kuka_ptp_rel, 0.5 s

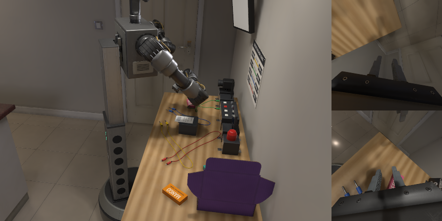R joints 43 11 -78 105 -45 -45 23, 388 122 126, 21 64 -74, 83 29 48, 30. L joints 78 49 -117 128 -71 -52 11, 415 356 131, 39 18 -90, -39 92 1, 30. Torso joints 933. Base. Camera -309 -1584 962, 29 83 -48, 95 -32 2

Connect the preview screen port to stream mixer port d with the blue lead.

R: PTP_REL {A1 9.47, A2 -8.89, A3 -4.59, A4 -7.91, A5 -18.98, A6 15.26, A7 -2.19}
L: PTP_REL {A1 5.21, A2 4.58, A3 -5.84, A4 -1.46, A5 -2.51, A6 14.71, A7 -26.93}
